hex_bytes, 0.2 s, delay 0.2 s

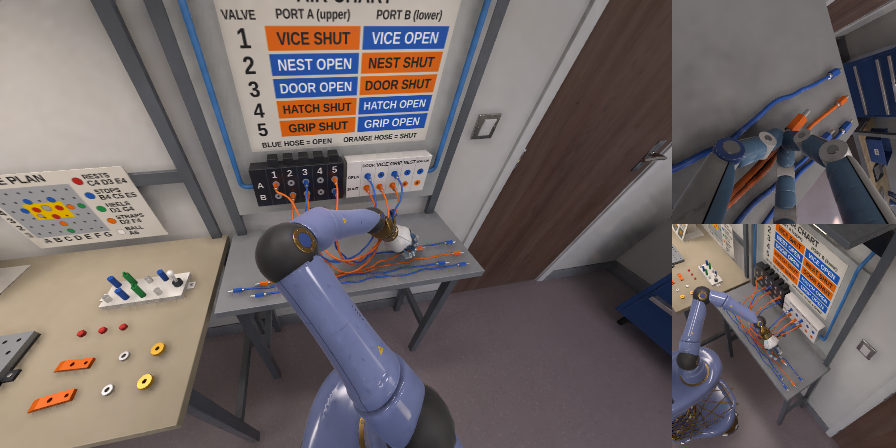R 264 579 535, 66 71 24, 64 -35 -68, 0, tips 0 -8 147, 3 2 145, -7 6 148. Base. Head -10 41. Camera 617, 0 66 75, 100 0 0

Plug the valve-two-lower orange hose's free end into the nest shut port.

800800800800800800FFF800800800800800800800800800800800800800800
